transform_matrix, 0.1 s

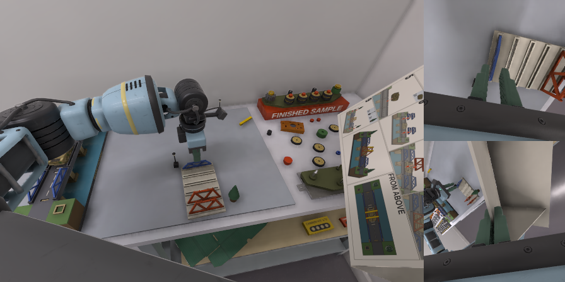R 479 -365 1256, 5 51 -86, -7 -86 -51, 3. L 507 170 932, -1 -1 -100, -89 -46 1, 18. Base. Head 15 46. Camera 138 21 1403, 67 18 -72, 26 -97 0
right matrix: 0.996 -0.074 0.055 0.479 -0.091 -0.856 0.508 -0.365 0.009 -0.511 -0.859 1.256; gripper: 0.003
left matrix: 0.460 -0.888 -0.007 0.507 -0.888 -0.460 -0.009 0.170 0.005 0.010 -1.000 0.932; gripper: 0.018
base: 0.000 0.000 0.000
head: 0.262 0.803

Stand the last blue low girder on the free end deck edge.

right matrix: 0.996 -0.074 0.055 0.479 -0.092 -0.854 0.511 -0.365 0.010 -0.514 -0.858 1.256
left matrix: 0.461 -0.887 -0.007 0.506 -0.887 -0.461 -0.010 0.170 0.006 0.011 -1.000 0.930
